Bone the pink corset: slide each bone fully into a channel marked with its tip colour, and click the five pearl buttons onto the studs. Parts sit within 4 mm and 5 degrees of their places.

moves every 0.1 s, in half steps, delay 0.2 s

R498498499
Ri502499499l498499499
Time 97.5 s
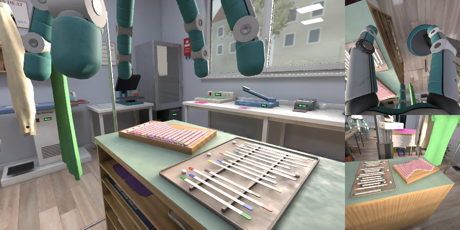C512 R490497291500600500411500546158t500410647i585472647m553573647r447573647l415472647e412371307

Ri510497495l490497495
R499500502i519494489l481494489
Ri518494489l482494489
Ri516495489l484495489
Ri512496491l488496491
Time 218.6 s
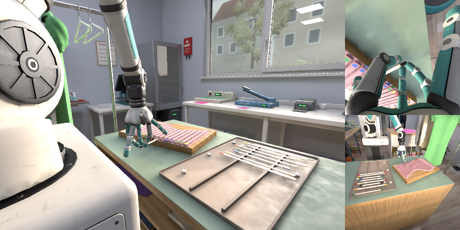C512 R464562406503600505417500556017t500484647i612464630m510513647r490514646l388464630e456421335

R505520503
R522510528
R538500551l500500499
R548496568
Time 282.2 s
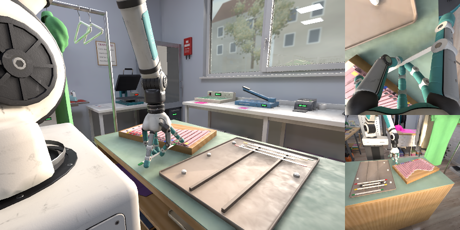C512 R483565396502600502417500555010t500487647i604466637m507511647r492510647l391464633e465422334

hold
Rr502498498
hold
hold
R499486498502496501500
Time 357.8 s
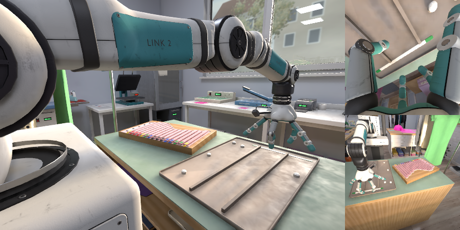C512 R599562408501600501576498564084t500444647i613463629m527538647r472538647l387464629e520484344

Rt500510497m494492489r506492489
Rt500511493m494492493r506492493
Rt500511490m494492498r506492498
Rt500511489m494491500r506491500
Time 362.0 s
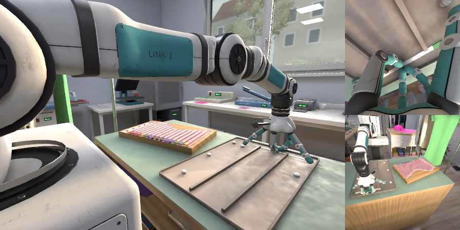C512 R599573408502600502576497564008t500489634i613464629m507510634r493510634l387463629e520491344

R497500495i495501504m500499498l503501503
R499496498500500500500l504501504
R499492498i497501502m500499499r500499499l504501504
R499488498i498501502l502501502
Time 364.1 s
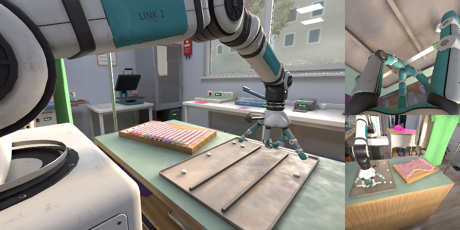C512 R588567402501600501576498564009t500488633i606466635m507510633r493510633l392465634e515463341

R466510479
R483518487
R493520494
R497514497
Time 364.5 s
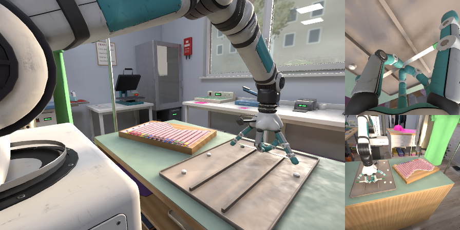C512 R580569398500600500576500564009t500488633i606466635m507510633r493510633l392465634e512457340

hold
hold
hold
hold
hold
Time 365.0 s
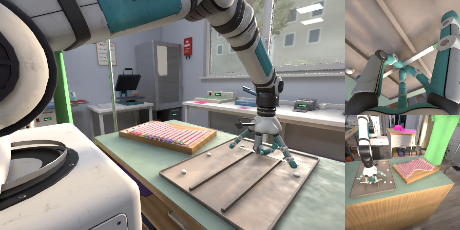C512 R580571398500600500576500564009t500488633i606466635m507510633r493510633l392465634e512458340

R502498499
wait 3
Rt500501499r500499500
Rt500501500m500499500r500499500
Rt500499500m500501500r500501500
Rm501501500r499501500
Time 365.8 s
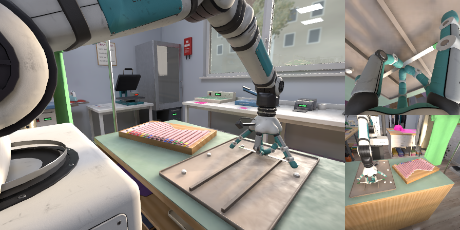C512 R580571398500600500576500564009t500488633i606466635m507510633r492510633l392465634e512458340

Rt500498500m501502500r499502500
Rt500495500i503499498m503504500r497504500l498499498
Rt500494500i505498496m503504500r497504500l497499497
Ri505498496l496499496
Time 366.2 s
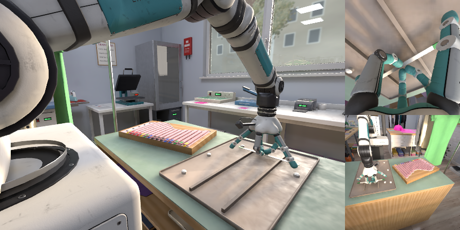C512 R580571398500600500576500564013t500486633i607465634m508512633r491512633l392465633e512458340

Ri503499497
Rm501501500
R501490498i502499498
R501476498i504499496
R507462506i504499497
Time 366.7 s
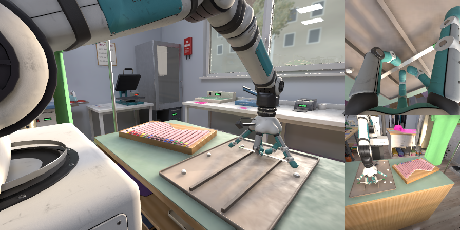C512 R580571398500600500576500564021t500481633i610464632m511515633r489515633l391465633e512458340

R515454521499500498500
R526454536497500497500i501500499
R530454545495500497500
R529460541495500497500
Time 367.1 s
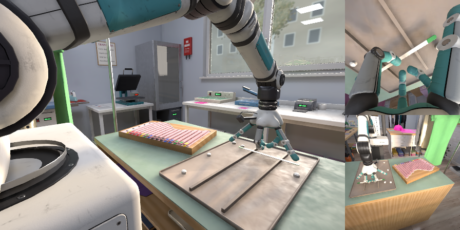C512 R583563401501600499576500565022t500481633i613463629m511515633r489515633l391465633e512459341

R521470530497500495500
R512482516
R505490505
hold
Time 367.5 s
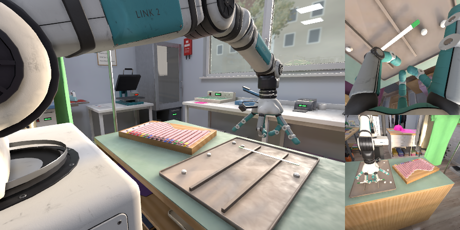C512 R588556410503600496576500564022t500481633i613463629m511515633r489515633l391465633e513467345

hold
Rr500501500
Rt500491506m505507506r495507506
Rt500473515m518524516r482525516
Rt500446516m532544516r468544516
Rt500445508m533546508r467546508
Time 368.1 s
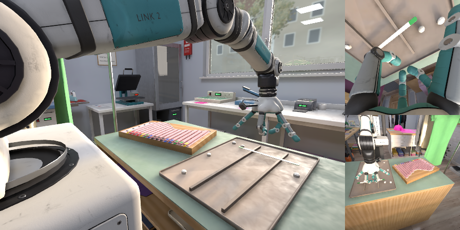C512 R588555410504600496576500564031t500476637i613463629m514519636r486519636l391465633e513468345

Rt500460499m523532499r477532499
Rt500478496m514519496r486519496
Rt500490497r493509497
hold
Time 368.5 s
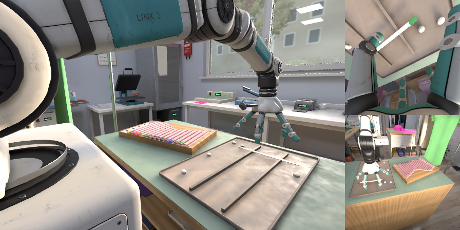C512 R588555410504600496576500564149t500417649i613463629m548566649r452566649l391465633e513468345

Rt500498499m501501499r499501499
Rt500510500m498497500r502498500l496498496
Rt500514500m496494500r504494500
Rm494493500r506492500
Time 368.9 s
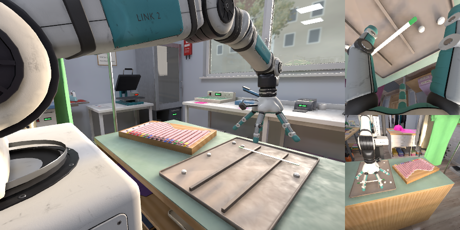C512 R588555410504600496576500564158t500410646i613463629m553572647r447573647l391465633e513468345

Rt500508499m494492499r506492499
Rt500505500m494492499r506492499
Rt500505500m494492499r506492499
Rt500504500m494491500r506491500
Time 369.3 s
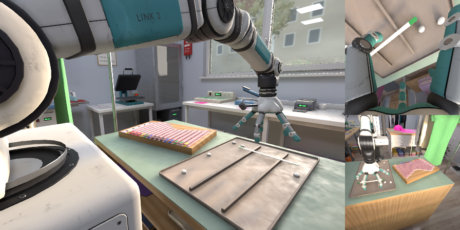C512 R588555410504600496576500564137t500426646i613463629m546563647r454563647l390464632e513468345

Rt500505500m494491500r506491500
Rt500506500m493491500r507491500
Rt500507500m493491500r507491500
Rt500508500m493491500r507491500
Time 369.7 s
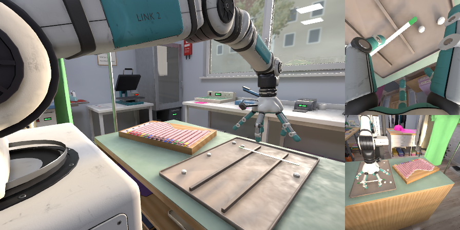C512 R588555410504600496576500564116t500431647i613463629m538553646r462552646l390464632e513468345

Rt500508500m493490500r507490500
Rt500508500m493490500r507490500
Rt500507500m493490500r507490500
Rt500508500m493490500r507491500
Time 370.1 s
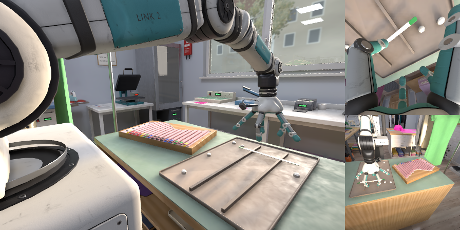C512 R588555410504600496576500564092t500441647i613463629m530542646r470541646l390464632e513468345

Rt500510500m493490500r507491500
Rt500511500m493491500r507491500
Rt500511500m493491500r507490500
Rt500511500m493491500r507490500
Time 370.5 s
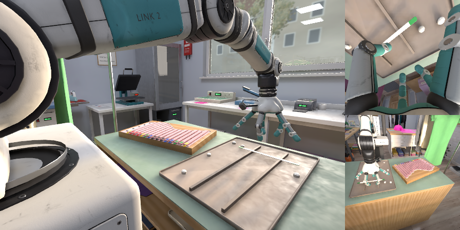C512 R588555410504600496576500564066t500452647i613463629m522530647r478531646l390464632e513468345

Rt500511500m493490500r507490500
Rt500511500m493490500r507490500
Rt500511500m497495500r503495500
Rt500511500m497495500r503495500
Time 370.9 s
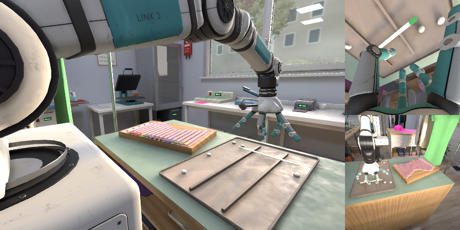C512 R588555410504600496576500564039t500466647i613463629m514520647r486519647l390464632e513468345

Rt500511500
Rt500501499m498497499r502498499
Rt500501499i497501503m498497499r502497499l499500499
Rt500503500i500499500m499500500r501500500l498499498
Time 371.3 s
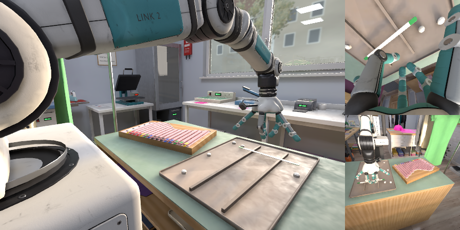C512 R588555410504600496576500564021t500479647i613463629m510514647r490514647l390464631e513468345

Rt500504500i500500499
Rt500504500i501500499l497499497
Rt500501499i500501500m499499499r501498499l498500498
Ri497501502l500501500
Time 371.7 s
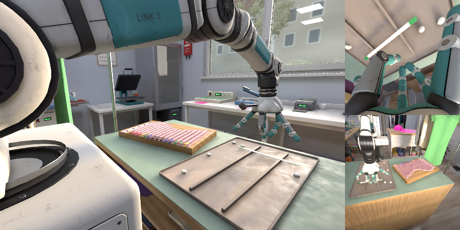C512 R588555410504600496576500564018t500481646i612464630m509513647r491513647l389464631e513468345

Rt500501501i501500500m501500500r499500500l497499497
hold
Rl496498496
Rt500501500l497499497
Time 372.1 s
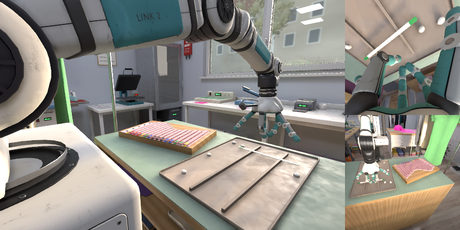C512 R588555410504600496576500564016t500483646i612464630m509512646r491512646l390465632e513468345

hold
hold
R491508479
R481522460
R471534443
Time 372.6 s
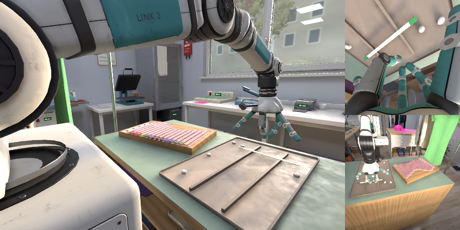C512 R588556409504600496576500564016t500484647i613464629m510513647r490513647l389464631e513466344

R467540436
R474542450
R485540471
R493530488
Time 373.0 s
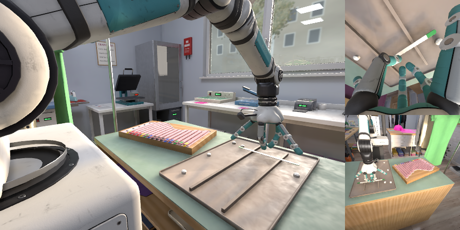C512 R582565398504600497576499564016t500484647i613464629m510513647r490513647l389464631e511456340

R497516495
R499504498
hold
hold
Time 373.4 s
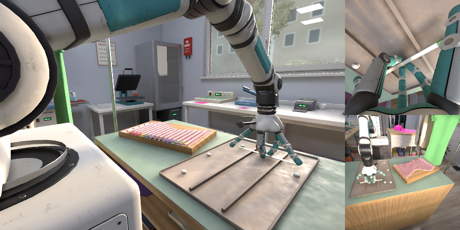C512 R581569396504600496576500564016t500484647i613464629m510513647r490513647l389464631e512457340

Rt500504500m498497500r502497500
Rt500505500m497496500r503496500
Rt500505500m497496500r503496500
Rt500502500m497496500r504496500
Rt500503498i498500501m499498498r502498498l499500499
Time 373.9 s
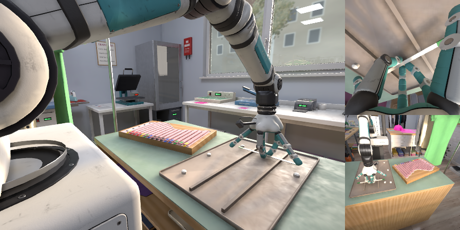C512 R581569396504600496576500564011t500487647i613464629m508511647r492511647l389464631e512457340

Ri496501504r501498498l501500500
Ri495501504l501500501
Ri496501504m499499499
hold
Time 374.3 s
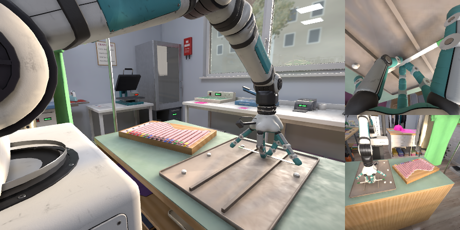C512 R581569396504600496576500564010t500487647i610464632m508510646r493510647l392465633e512457340

Ri497501502l500500499
R501484498i500500499m499498499l501500500
R499462498
R486446496500494500500i499500500l502501502
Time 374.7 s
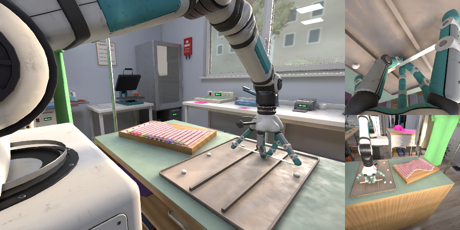C512 R581568396504600496576500564010t500487647i606466635m508511647r492510647l392465633e511456340

R468444496500482500500
R450458495500472500500i499500501
R437478494499466502500
R434494493499462502500i500500501
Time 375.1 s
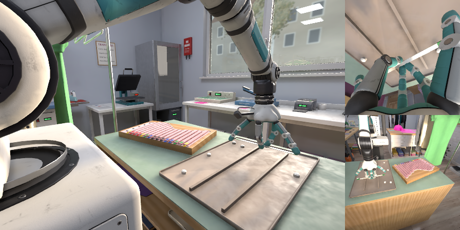C512 R575558396504600497568499573010t500487647i606465634m508511647r492510647l393465635e506447338

R433498495500462500500
R433498495500462500500
R434496493499462502500
R434498493499462502500
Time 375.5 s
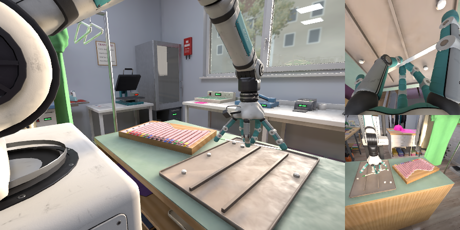C512 R561558395505600498546500589010t500487647i606465635m508511647r492510647l394466635e499438336

R433498495499462502500i501500499r500498499
R431498495499462502500
R432498493501464502500
R433498495502464501500i499500501
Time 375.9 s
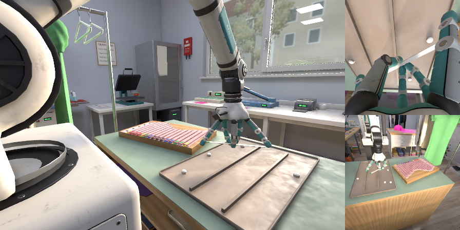C512 R547558395505600499519500598010t500487647i606465635m508511647r492510647l394466635e491432334

R433498495500462500500
R434498493499462502500
R434498493499462502500i501500499r501498499
R434498493499462502500i503500498
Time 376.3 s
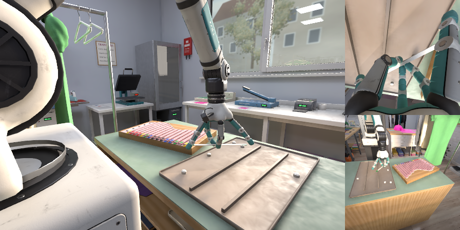C512 R532558394504600500491500600010t500487647i606465635m508511647r492510647l394466635e484427332

R433498495500462500500
R433498495500462500500i500500499
R434498493499462502500i500499500
R434498493499464502500i499500501m500498500
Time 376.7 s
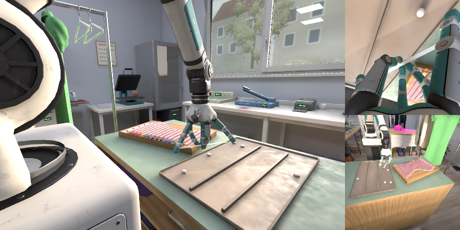C512 R518558394504600501464500593010t500487647i608465634m508511647r492510647l394466635e478423331

R433498495499464502500i498500501
R433498495501462502500i500501500m500498499
R433498495501462502500
R434502493500464500500i499500500
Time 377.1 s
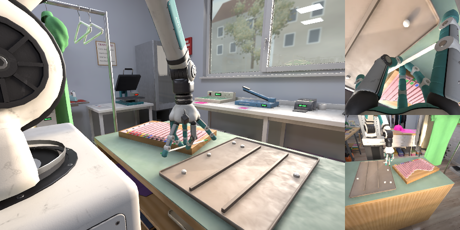C512 R504558393503600502439500580010t500487647i606465635m508511647r492510647l394466635e472420329

R436508494500464500500
R448510495499470502500
R464510495499478502500
R478508496500486500500
